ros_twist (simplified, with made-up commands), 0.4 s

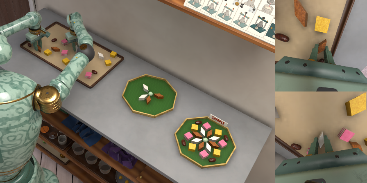R 704 -227 25, 0 0 -100, -60 80 0, 19. L 667 -2 24, -1 1 -100, -85 52 1, 20. Base. Camera -796 -659 1377, 67 2 -74, 11 -99 8

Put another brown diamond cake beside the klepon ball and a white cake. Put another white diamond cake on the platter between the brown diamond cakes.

right_twist: {linear: {x: 0.002, y: -0.001, z: 0.055}, angular: {x: 0.00, y: 0.00, z: 0.00}}
right_gripper: {position: 0.016}
left_twist: {linear: {x: 0.001, y: 0.000, z: 0.055}, angular: {x: 0.00, y: 0.00, z: 0.00}}
left_gripper: {position: 0.018}
cmd_vel: {linear: {x: 0.000, y: 0.000}, angular: {z: 0.000}}
